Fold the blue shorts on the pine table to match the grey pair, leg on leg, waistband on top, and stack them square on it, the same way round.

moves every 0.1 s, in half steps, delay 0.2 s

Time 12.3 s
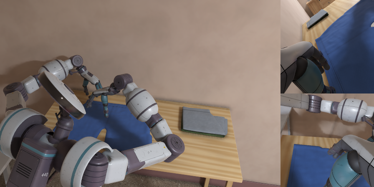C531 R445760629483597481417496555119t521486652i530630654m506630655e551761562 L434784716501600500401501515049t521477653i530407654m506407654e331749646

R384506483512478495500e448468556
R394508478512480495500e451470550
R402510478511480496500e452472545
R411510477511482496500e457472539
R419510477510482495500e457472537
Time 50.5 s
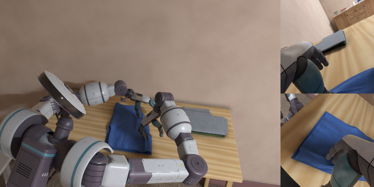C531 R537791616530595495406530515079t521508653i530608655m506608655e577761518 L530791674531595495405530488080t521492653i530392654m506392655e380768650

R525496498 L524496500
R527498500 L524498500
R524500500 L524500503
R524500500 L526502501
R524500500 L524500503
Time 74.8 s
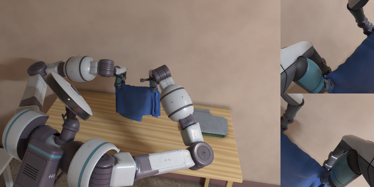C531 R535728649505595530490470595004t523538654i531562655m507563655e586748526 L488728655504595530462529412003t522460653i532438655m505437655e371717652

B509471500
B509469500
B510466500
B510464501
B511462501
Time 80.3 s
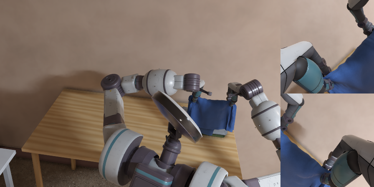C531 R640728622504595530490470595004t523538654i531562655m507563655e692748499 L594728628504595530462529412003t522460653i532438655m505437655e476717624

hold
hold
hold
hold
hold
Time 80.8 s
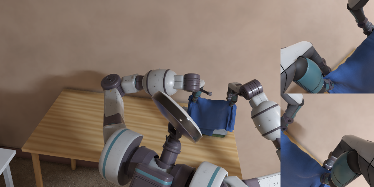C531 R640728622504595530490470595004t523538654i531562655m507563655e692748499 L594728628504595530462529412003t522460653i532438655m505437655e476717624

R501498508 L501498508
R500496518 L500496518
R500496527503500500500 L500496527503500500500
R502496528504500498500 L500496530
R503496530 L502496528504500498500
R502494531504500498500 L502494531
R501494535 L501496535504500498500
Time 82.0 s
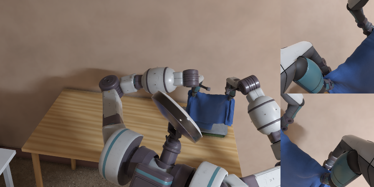C531 R641727636505594534490467594004t523538654i531562655m507563655e686747510 L594726643504594534462533413003t522460653i532438655m505437655e473718624

R504498544504500498500 L506496545504500498500
R504496546504500498500 L504498546504500498500
R504498546506500500500 L504496546504500498500e494504500
R506498548506500500500e486494525 L504498546507502498500e493500499
R507500549505502497500 L506498548e490502499
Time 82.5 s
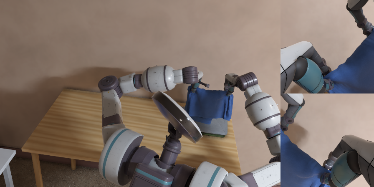C531 R642726648505593537489464593004t523538654i531562655m507563655e682747517 L595726654505593537463536414003t522460653i532438655m505437655e472719624

R507494549507502498500 L504498549505500497500
R506500548506500500500 L504500549504500498500
R507500549506500500500 L507500552506500500500
R507500552505500497500 L510500552506500500500
R510500552505500497500 L509500550507500498500e504506501
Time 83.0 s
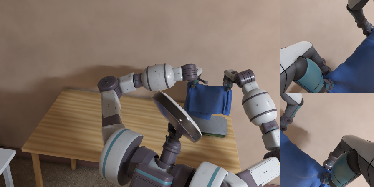C531 R643726661506591540490460591004t523538654i531562655m507563655e677745524 L597725667506591540463540416002t522460653i532438655m505437655e472720624

R509500553507500498500 L507500552e504504501
R510500552 L509502553504500498500e504504501
R509504553506500500500 L509504553504502498500e507502501
R510504552507500498500 L509504553507502498500
R507504552507500498500 L507504552507500498500
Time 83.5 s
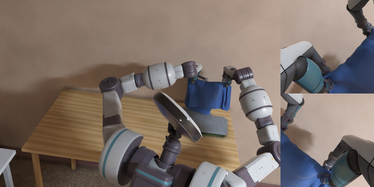C531 R645726674507590544489457590004t523538654i531562655m507563655e671744532 L599726681506590544463543418002t522460653i532438655m505437655e474721625

R507504549 L507506549
R507504546506500500500 L509506548506500500500
R507506543507500498500 L508506545507500498500
R510508541 L508510539e507506501
R508512539504502498500 L507512538504500498500e507504501
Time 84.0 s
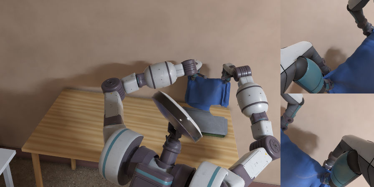C531 R647727687507588547489453588004t523538654i531562655m507563655e664743539 L601727694507588548463547420002t522460653i532438655m505437655e477724625

R505518537506502500500 L505520537506500500500e504510501
R505528534507500498500 L504528535e504516501
R505534531 L505534531504500498500e504520501
R506536524504500498500 L504534525504500498500e500518500
R502536515 L502536513e497520500
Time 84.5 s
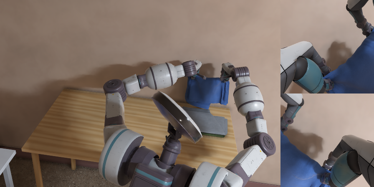C531 R649732697508586551488450586004t523538654i531562655m507563655e659744543 L602732703507586550463549421002t522460653i532438655m505437655e479726625

R502534507 L501534508503500500500e494518500
R502532504503500500500 L500532503e497516500
R500532503 L500530503e493516499
R500530503 L500528503e496514499
R499530501 L499532501e493516499
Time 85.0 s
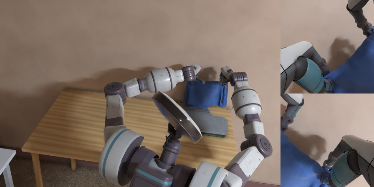C531 R649741700508585552489449585004t523538654i531562655m507563655e658749544 L603741707508585552464551422002t522460653i532438655m505437655e479730625

R500528500 L499528501e493512499
R500526500 L500524500
R501514499 L501514499
hold
L499500499
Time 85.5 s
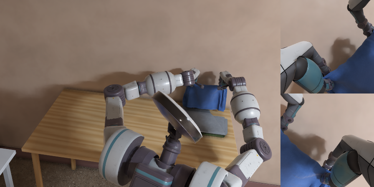C531 R649749701508585552489448585004t523538654i531562655m507563655e658753543 L603748707508585552464551422002t522460653i532438655m505437655e478734625

hold
R500500500
hold
hold
hold
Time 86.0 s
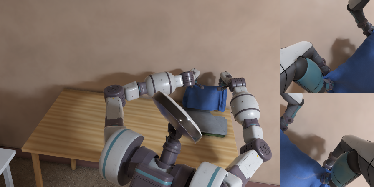C531 R649749701508585552489448585004t523538654i531562655m507563655e658753543 L603748707508585552464551422002t522460653i532438655m505437655e478734625

hold
hold
hold
hold
hold
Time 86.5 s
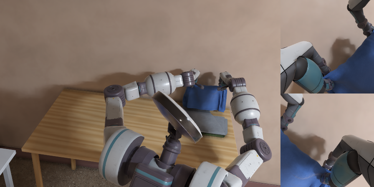C531 R649749701508585552489448585004t523538654i531562655m507563655e658753543 L603748707508585552464551422002t522460653i532438655m505437655e478734625

hold
hold
hold
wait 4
R501502493 L499502492
R500504484 L500504484
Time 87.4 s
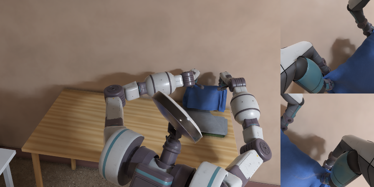C531 R649749701508585552489448585004t523538654i531562655m507563655e658753543 L603748707508585552464551422002t522460653i532438655m505437655e478734625

R501508477 L501506477
R501508474e521508479 L500506476
R500508473499500499500 L498508472
R497508470 L497508470
R495512469 L494510468
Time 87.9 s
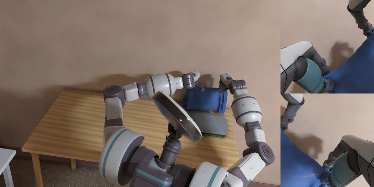C531 R649751695508585552488449585004t523538654i531562655m507563655e662755538 L603750701508585552464551422002t522460653i532438655m505437655e477735625

R495512469 L494510468500502500500
R497512468 L494514468
R495514466 L494516468e486504498
R494520465 L494518465501500501500e486504498
R495522466501500501500 L494518465503500500500e489506498
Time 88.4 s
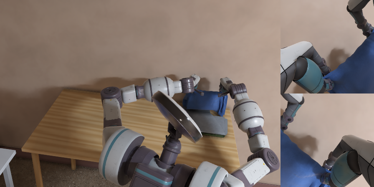C531 R648754688509585552488449585004t523538654i531562655m507563655e667761532 L602754694509585552463551423002t522460653i532438655m505437655e473737625

R494522465503500500500 L494524465e489512498
R495526466 L494524468e489512498
R494526465 L494526468e491512498
R495526466 L492526466501498501500e491512498
R495526466501500501500 L494528465e491514498
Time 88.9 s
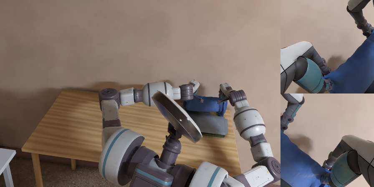C531 R647760679509584553488448585004t523538654i531562655m507563655e672768524 L600759685509584553463553423002t522460653i532438655m505437655e470739624

R494530468 L495528466e491514498
R497528468501500499500 L495528469500500500500e491514498
R495528469 L494528468e491514498
R495528469 L494528468501500499500e491514498
R494528471 L495526469
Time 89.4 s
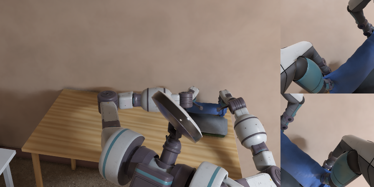C531 R646767671509584554488447584004t523538654i531562655m507563655e675775516 L599767677508584554464553424002t522460653i532438655m505437655e468743623

R495526472501500501500 L495526472
R495526472 L495526472
R497526473 L494526473501500501500
R494524473501498499500 L494524473
R496524475 L494522476
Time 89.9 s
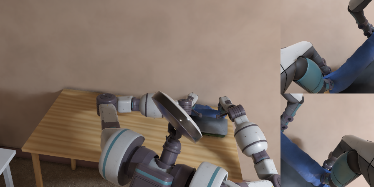C531 R645774663509583555489446584004t523538654i531562655m507563655e676781509 L598773670509583555464554424002t522460653i532438655m505437655e467747623

R497522476501500499500 L496522475
R497520479 L496520478501500501500e499504499
R496518480501500501500 L496518480503500500500
R497516482 L496514483
R498516485 L496514483
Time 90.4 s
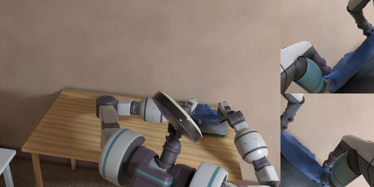C531 R644779658509582556488445583004t523538654i531562655m507563655e677785503 L597779664509582556464555425002t522460653i532438655m505437655e466749622

R499506492501500499500 L498506490
hold
hold
L500500500
hold
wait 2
